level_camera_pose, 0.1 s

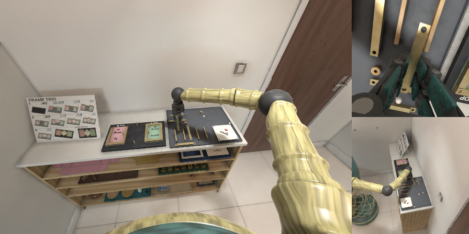R 13 656 715, -1 100 0, -100 -1 -7, 15. Base. Head -9 40. Camera 724, 0 65 76, 100 0 0
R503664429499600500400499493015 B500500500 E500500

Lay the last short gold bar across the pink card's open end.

R499657428500600499400500499000
